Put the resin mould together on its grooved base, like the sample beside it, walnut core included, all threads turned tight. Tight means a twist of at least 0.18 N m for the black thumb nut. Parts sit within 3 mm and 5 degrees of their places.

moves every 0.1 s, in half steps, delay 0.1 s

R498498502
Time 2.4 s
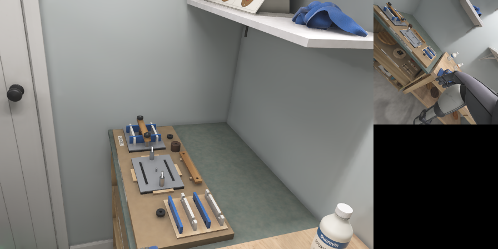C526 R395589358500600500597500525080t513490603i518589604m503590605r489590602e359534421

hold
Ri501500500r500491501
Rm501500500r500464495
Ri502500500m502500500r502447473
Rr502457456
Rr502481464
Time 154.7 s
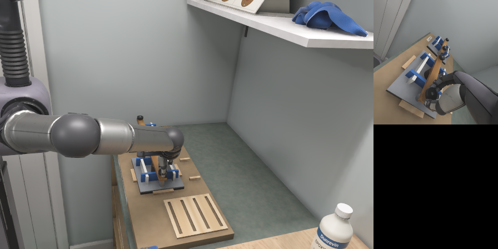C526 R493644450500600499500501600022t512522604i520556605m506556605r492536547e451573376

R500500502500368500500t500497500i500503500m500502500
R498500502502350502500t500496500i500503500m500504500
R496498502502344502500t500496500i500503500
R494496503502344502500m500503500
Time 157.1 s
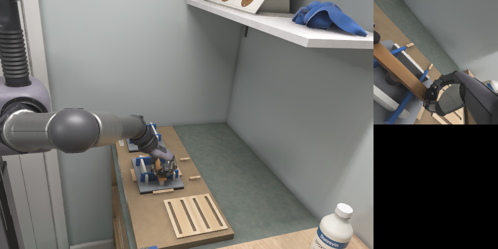C526 R493644450499600500594501535024t513520604i520558606m506557605r492533555e449572374

Rt500499500i500501500m500497500
R498498502t500505499i499497499m500498499
Rt501511498i499494499m500497498r500500498
R498498502500506500500t500508498i499496499m500498498
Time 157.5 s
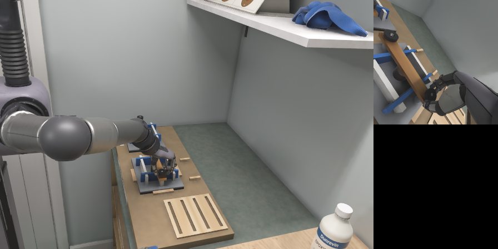C526 R493644450500600500590500544023t513520604i520556605m505555606r492533555e448572374

R498500502500546502500t500508498m500497498r500500497
R498500502500592502500t500509498i499495499m500496499e538472563
R498500502500630500500r500500498
R498500502500648498500m500495498r500500498
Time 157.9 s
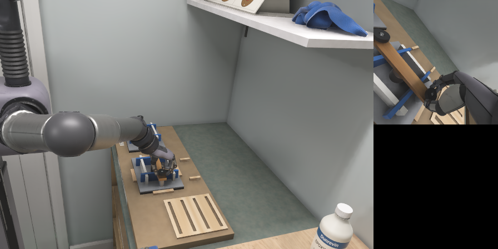C526 R493644450499600500599501515021t512521604i520556605m506555605r492533552e453568382

R498500502500654498500t502510498r500500498e556478629
R498500502500656498500t502511497m499495498r500500498
R498500502498656498500t503513496i499494498m499494498r500500498
R498500504498656498500t503514496r500501498
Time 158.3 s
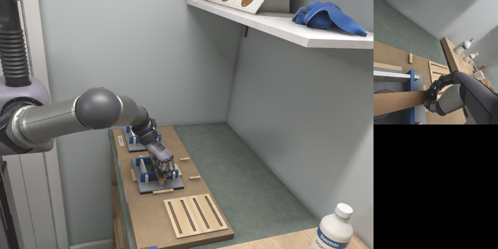C526 R493644450500600501575501434021t512521604i520555605m505554605r492533550e462566402

R498500504498656500500
R498500504500654500500
R498500502500654500500r500501499e516526547
R500500502500656500500
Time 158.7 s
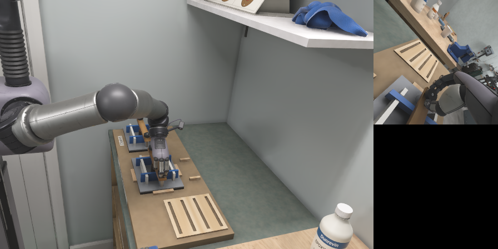C526 R493644450500600500496500400021t512522604i520556605m505555605r492534548e466570414

R500498502500656500500
R500500502500656500500
R500500502500656500500t503513497r499501499
R500500502500656500500
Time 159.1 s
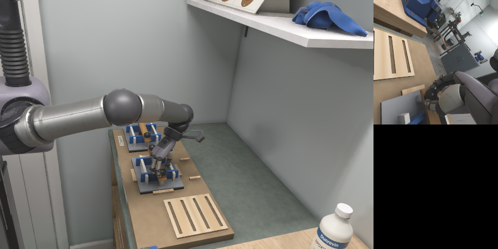C526 R493644451500600500420500440021t512522604i520556605m505555605r492535547e468574413

R502498502500656500500
R502500500500656500500e481512399
R500500500500656500500e471518380
R500500500500656500500
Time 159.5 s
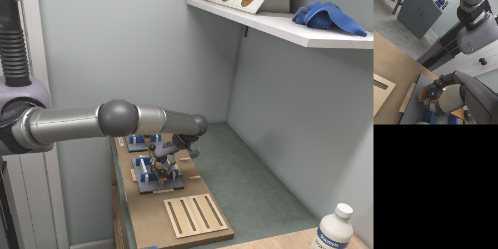C526 R493644451501600500403501525020t513522604i520556605m505555605r491536547e465576399

R500498500502656500500
R500500500502656500500
R498500500502656500500
R498500500502644500500t501509498i499493499m500495498
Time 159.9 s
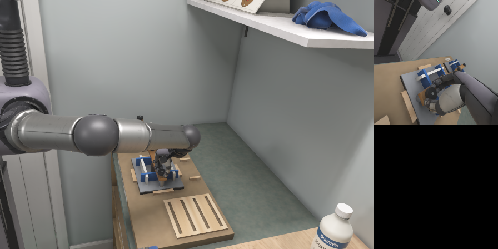C526 R493644450500600499459501591020t513523604i520557605m505555605r491536547e455575380

R498498502502566500500t500503499i500497499m500498499
R498498502502468498500t500499500i500501500m500501500
R498500502500392498500t500498500i500502500m500502500
R498500502502358500500t500497500i500503500m500503500
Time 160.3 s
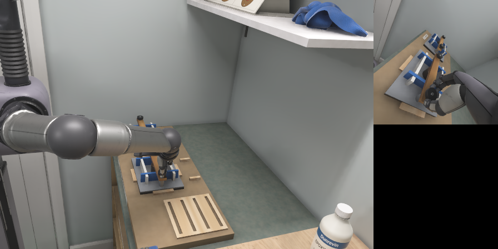C526 R493644450500600499486501599023t513521604i520558605m505556605r491536547e454575379

R496498504502346502500t500496500i500503500m500504500
R494498505502344502500t500497500
R494496505502344502500t500499500
R496498502500344500500t500499500m500502500r500499504
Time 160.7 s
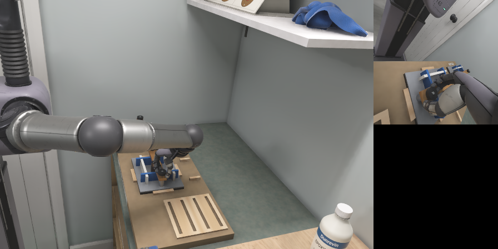C526 R494644450501600500416501554030t513518604i520561605m504560605r491536547e464578395

R496498502500344500500
R496498500498344500500m501501500r500499504
R496496500498344500500r500499504
R496496500498346500500r501499504e497468555
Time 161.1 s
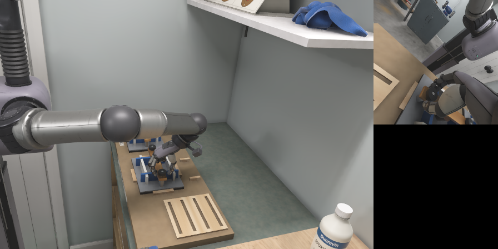C526 R493644451501600501405501468032t513517604i520562605m505562605r491535551e468578410

R498496500498346500500r501499504
R498496500498346500500
R498496500498344500500r500500501
R498498500498344500500
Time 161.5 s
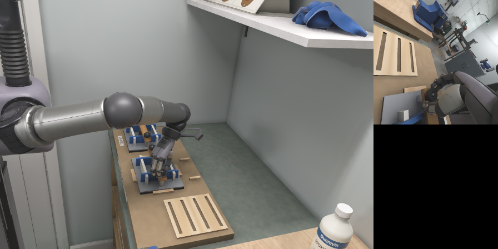C526 R493644450501600500465501406032t513517604i520562605m505562605r492534555e467572413

R498498500500344500500
R498498500500346500500
R498498500500346500500
R498498502498346500500
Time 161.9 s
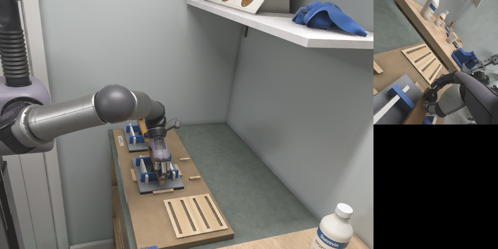C526 R493644450500600501551501414032t513517604i520562605m505562605r492534555e462566404

R496498502498344500500
R496496502500344498500t499502501i500497500m500497500
R496496502500344498500t499504501i500495500m500495500
R498496502500350498500i500495500m500495500
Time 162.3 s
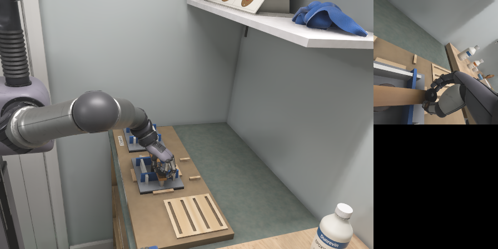C526 R493644450499600500599501485030t513518604i520560605m505560605r492534555e454568384

R498498504500388496500t500506500i500495500m500495500
R500496504t500506500i500499500m500495500
Rt500504499i500498499m500499499
R498498504500494500500t501509497i499495498m500497498r500500499
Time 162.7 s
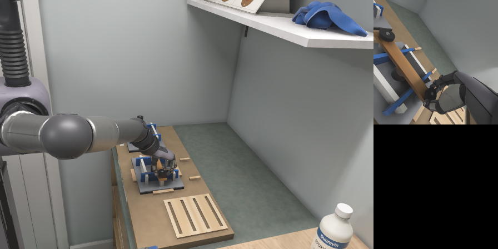C526 R493644450501600500590499543023t513521605i520557606m505556606r492534555e448572374

Rt501514495i499493498m500495497r500500497
Rt501515496m500494498
Ri499493498
R498498502500520500500r500500498
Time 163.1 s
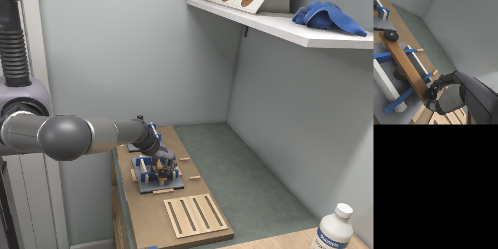C526 R493644450500600500590500544021t513522604i520557605m506556605r492534553e448572374

R498500502500564502500r500500498e528486540
R498500502500608502500r500500498
R498500502500636500500
R500500502500646498500m499493497r500500498
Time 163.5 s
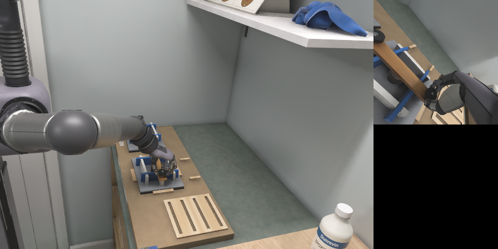C526 R493644450499600500600501507021t512523604i520556605m506556605r492534550e454568384

R500500502498648498500
R500500502498648498500e545500616
R498500502498648498500t503515496m500495498r500501498
R498498502500648498500
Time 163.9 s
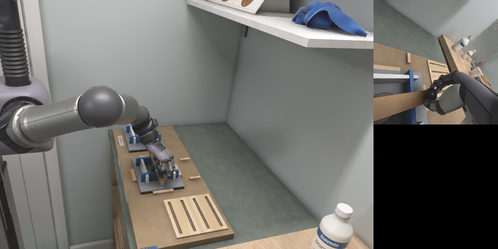C526 R493644450500600500572501430021t511522605i520556605m505555604r492534549e462566403

R498498502500648500500
R498500502500648500500
R498500500500648500500r500501500e514522547
R498500500500648500500
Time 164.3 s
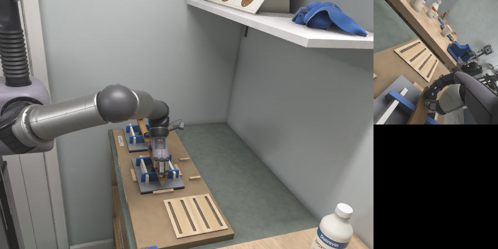C526 R493644451500600500495500400021t511522604i520556605m505555604r492535547e466570414

R498498500500648500500
R498500500500648500500
R500500500500648500500
R500500500500648500500
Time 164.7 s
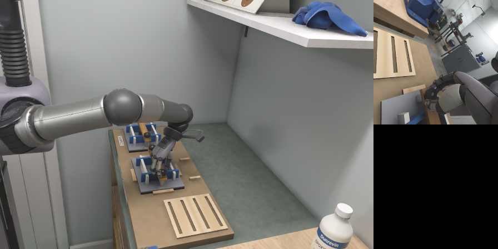C526 R493644451500600500422501437021t512522605i520556605m505555604r492536547e467574413

R500498498500648500500
R500500498500648500500
R498500498500648500500e476518390
R498500498502648500500
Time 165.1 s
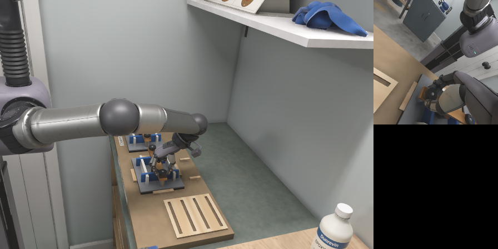C526 R494644451501600499401501516021t511522604i520556605m505556604r492536547e466576401

R498498498502648500500e452514374
R498498498502648500500
R498500500502648500500t505514496i499493499m500494498
R496498500502606500500t503508498i499496499m500496499
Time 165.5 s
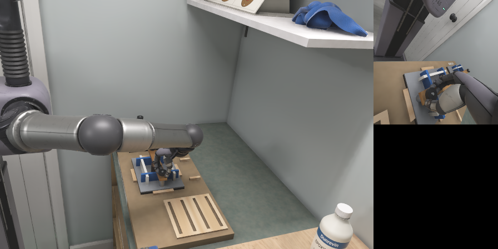C526 R494644450500600499447501585021t511523604i520557605m505556605r492536547e457577382

R496498500502518500500t500501500i500499500m500499500
R496498502502432500500t499498500i500501500m500501500
R498500502502378498500t499497500i500502500m500502500
R498498502502358500500t500496500i500503500m500503500
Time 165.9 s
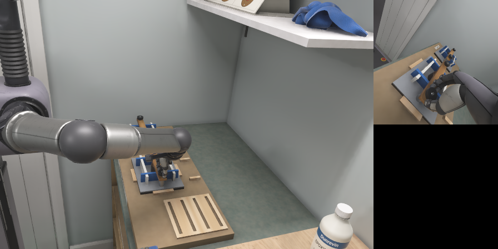C526 R494644450500600499454501589024t511522604i520559605m505558605r492536547e459577384

R496498502502352500500t500496500m500503500
R494496503500352500500m500503500
R494496503500352500500t500497500m500501500r500499502
R496496502498352500500t501498500r500499504
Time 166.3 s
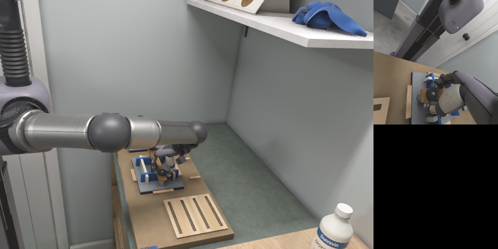C526 R493644450501600500403501526031t511518604i520561605m505561605r492536547e466579401

R498496502498352500500r500498505
R498496502498352500500t502500500i500501500m500501500r500499505e504478566
R498496502498354500500t501500500r500500504e495464553
R496496500498354500500r500500503
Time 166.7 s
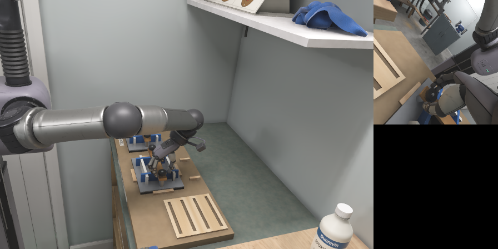C526 R493644450501600500417501444033t512516604i520562605m505562605r492534553e468576412

R496496500498354500500
R498496500498352500500
R498496500498352500500
R498496500500352500500t500505500i500495500m500495500
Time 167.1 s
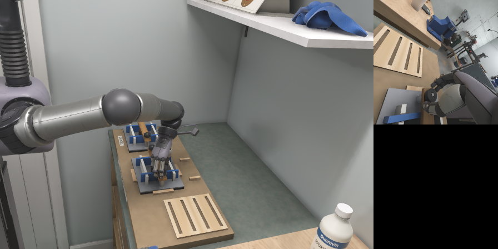C526 R493644450501600500486500401033t512516604i520562605m505562605r492534555e466570412

R498498500500354500500
R498498502498374500500t500505500i500495500m500495500
R496498502498418500500t500499500i500495500m500495500
Rt500499500i500495500m500495500
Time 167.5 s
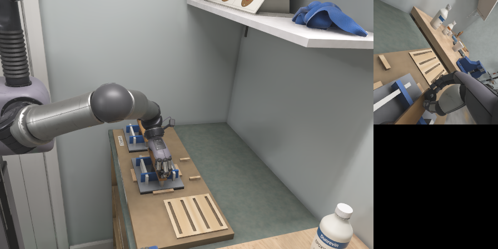C526 R493644450500600500560500420025t513520605i520557605m505557605r492534555e462566403

Ri500494500m500495500
Rt500505499i499498499m500499499
Rt501511498i499496498m500497498r500500498
R498498502500504500500t501518495i498493497m500494497
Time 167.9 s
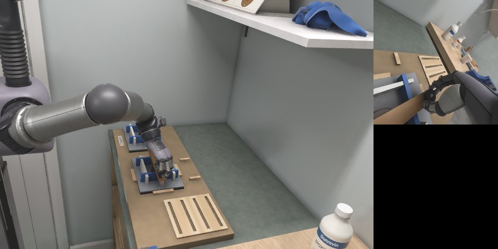C526 R493643450500600500568500427023t513519604i520554606m505554605r492534555e462565402

R498498502500538500500t502526491i498487496m500488495r500500497
R500498500500580500500t503533485i497482493m500484492
R498498502500612500500t504533485r500500498
R498498502500626500500t505534485i497482493m499483492r500500498
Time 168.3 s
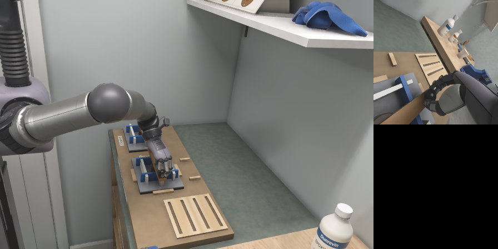C526 R493644450500600500547500412019t511522604i520553605m506554605r492534552e464567408

R498498502500630500500r500500498
R498498502500628500500t507534485r500500498e514520541
R498498502498612500500
R498498504498590500500t508532486i498485494m498484492r500500498
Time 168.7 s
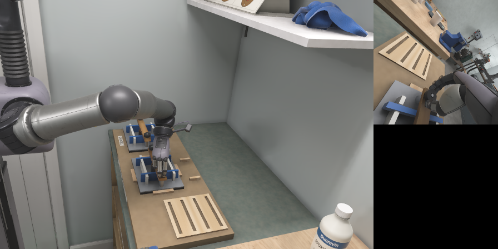C526 R493644450500600500476500403019t509522604i520553605m507554605r492534550e466570415

R498498502500574500500t509531488i498485495m498484493r500501498
R498498502500566500500t510530488i498486495
R498498500500564500500t510528489i497487495m498485493
R498498502500564500500t510527490i497488496r500501499
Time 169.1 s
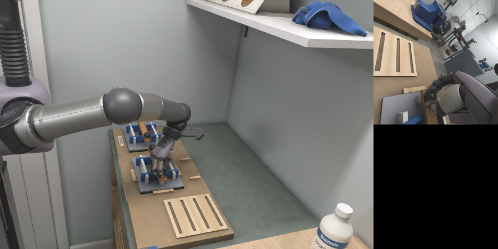C526 R493644450500600500437500423019t509522604i522552605m507555605r492535548e467573415

R498498502500564500500t511525491i497489496m498486494
R498498502500562500500
R498498502500546500500t512524492r499501500
Rt512523492m498487494
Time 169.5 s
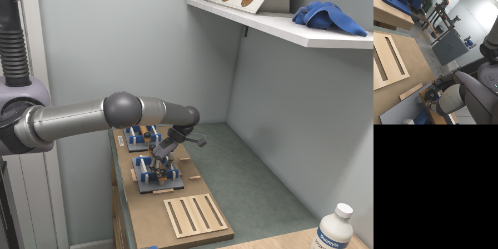C526 R493644450500600500414500449019t508522604i522552605m506555605r492536547e467574413

Rt513523492
R500498502500504498500
Rt514526490i496488495m499485493
Rt514528489i496487495m500484493
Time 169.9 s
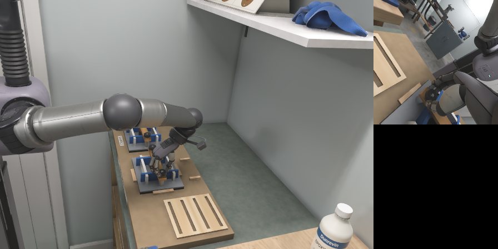C526 R493644450500600500410500456019t509522604i522552605m505555605r491536547e467574412

Rt514529488i496486495
Rt514531487i497485494m500483492
Rt515531487
Rt515530487
Rt515529487
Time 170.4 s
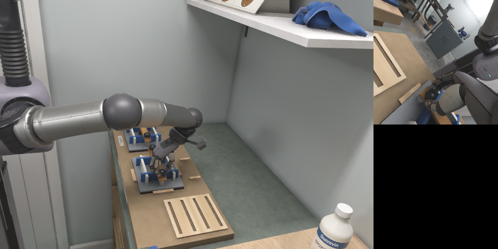C526 R493644450500600500410500456019t510522604i522553605m506555605r491536547e467574412

Rt515528488
Rt515527489i496486495m498484493
hold
R500498502500512500500m499485493
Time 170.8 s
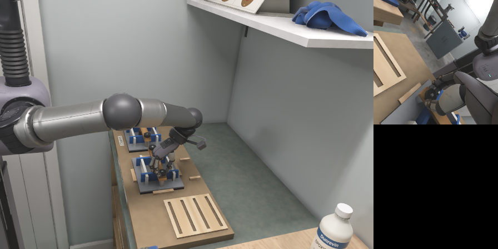C526 R493644450500600500410500456019t511522604i521553605m504555605r491536547e467574412

R500498502500534500500t514526490m500486494
R500498502500544500500
R500498502500536500500
Rt507524490i497487495m500485493
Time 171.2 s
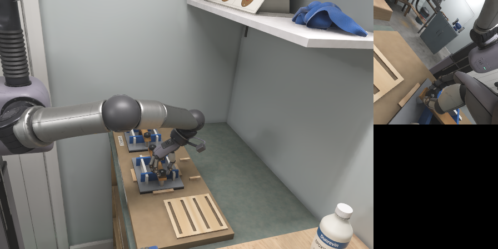C526 R493644450500600500404500473006t525532602i520549604m504554605r491536547e467575410

Rt491513495i498493497m500489495
Rt490500500i499496498m500493497
Rt490497502i499497499m500495498
Rt490494503i500498499m501496498
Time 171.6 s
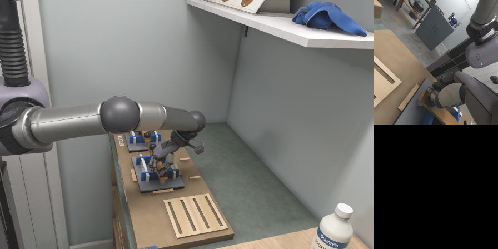C526 R493643449500600499403500476000t524543597i519548604m505551604r491536547e467575410

Rt490495504i500496500m501494499
Rt490493504i500497500m500495499
Rt489491505i500498500m500496499
Rt489489505i500499500m500497499
Rt489488505i501500500m500498500
Rt489486505r501499501
Ri500501500m500499500r501499503
Rt489485506
R505502508t489483506i500503501m500501500r500499503
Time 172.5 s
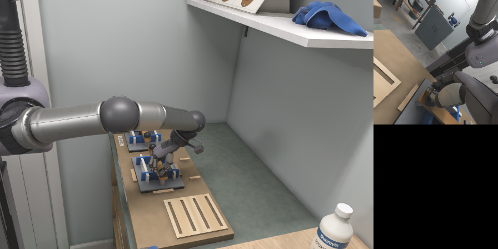C526 R492643449500600499403500476000t525542598i520549605m505551605r492535549e467575410

R506502503t489478506i500508501m500507500r500499504
R506502501t489475506i501512500m500510500r500499504
R506502501t489483506i500503500m500501500r500499504
Rt488474505i500507500m500506500
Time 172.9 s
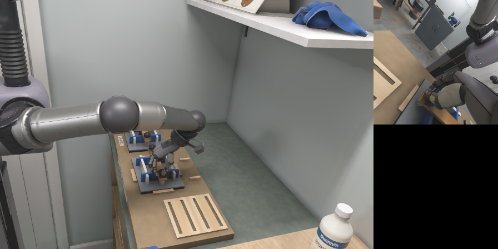C526 R493643449500600500403500476011t523534601i520558605m505559606r492534554e467575409

Rt486471503i500506500m500506500
Rt485471501
Rt495491499
Rt502504500
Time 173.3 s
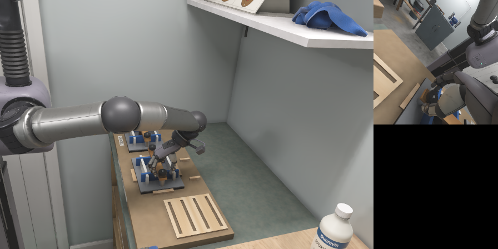C526 R494644450500600500403500476045t508506604i520564605m505564606r492533555e467575409

Rt504508501
hold
Rt502503500
hold
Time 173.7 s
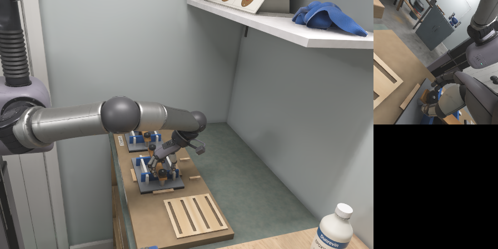C526 R494644449500600500403500476039t512513605i520564605m505565606r492534555e467575409

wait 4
R496498500
hold
hold
hold
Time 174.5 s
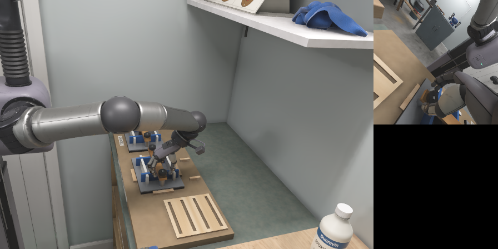C526 R493643449500600500403500476038t513514605i520564605m505565606r492534555e467575409

R498498504500466500500t500503500i500498500m500497500
R499498506500430500500t500504499m500497499
R497498508500402500500t500502500m500498500
R497498508500392500500t500504499i500497499m500498499
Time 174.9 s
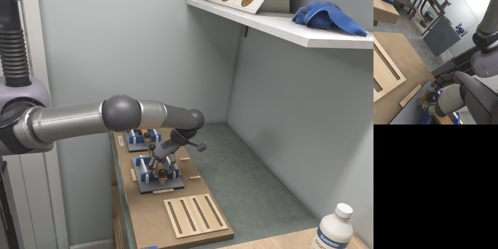C526 R493644449500600500415500448033t513517604i520562605m505562605r492533555e467574412

R495498507500388500500t500502500i500496500m500497500
R494498505500394500500t500504500i500495500m500495500
R494498505500424500500t500498500
Ri500495500m500495500
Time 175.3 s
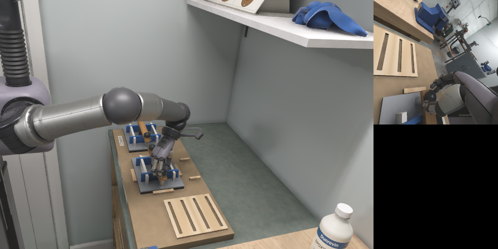C526 R493643450500600500458500409027t513518604i520558605m505558605r492534555e466571415

Rt499498500i500495500m500495500
R498500502500496498500i500495500m500495500
Ri500499500m500499500
Rt500506500i499498499m500498499
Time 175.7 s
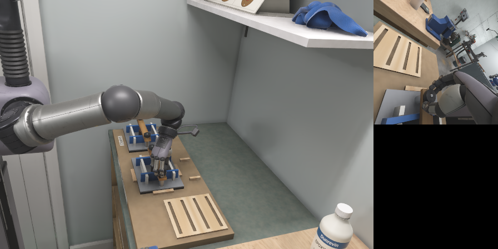C526 R493643450500600500464500407025t513516604i520554606m505554606r492534555e466570415

Rt501511498i499495498m500496498r500500498
Rt501514497i499493498m500494497
R498498500500512500500t502521494i498489497m499490496r500500497
R498498500500532500500t503531488i497483494m499485493
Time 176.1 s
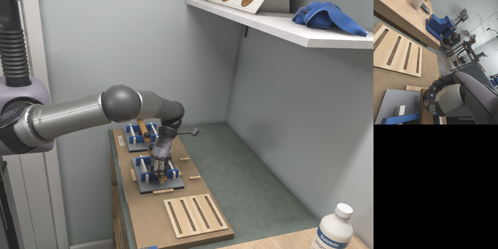C526 R493644450500600500463500407020t513520604i520553605m505553605r492534553e466570415

R498498500500552500500t503532487i497483493r500500498
R498498502500562500500t505534486i497481493m499482492r500500498
R498498502500554500500r500500498
R496498504500534500500t510533486r500500498
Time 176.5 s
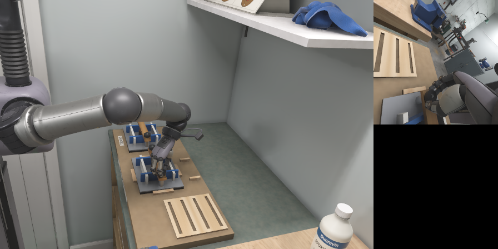C526 R493644450500600500437500422017t507522604i520552605m499551604r492534551e467572415

hold
R496498504500506500500t512527489i498484493m505486493r500501498
Rt512524492i498486494m505488494
Rt511520494i497487495m505489495
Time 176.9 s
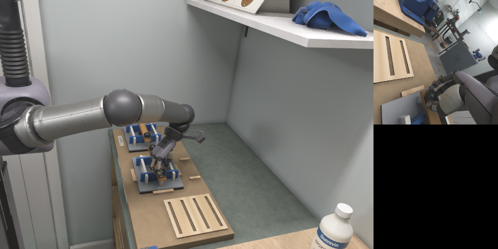C526 R493644450500600500432500427017t508522604i522552605m502552605r492534548e467573415

Rt510518495i496488496m503490496r500501499
Rt509516496i496488496m501491497
Rt508516496i497488496m500492497
Rt508516496i497487496r499501499
Rt508518495i497487495m500491496
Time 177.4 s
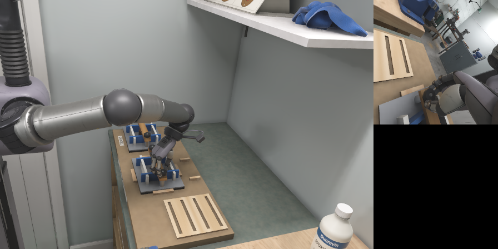C526 R493643450500600500432500427019t510520604i521553606m505552605r491536547e467573415

Rt509522493i497486494m500490495
hold
Rt510523492i497485494m499489495
R500498500500504500500t510527490i496483494m499488494
R500498500500522500500m499487494
R500498500500544500500i496482493
R498498502500560500500t511527490i498483493
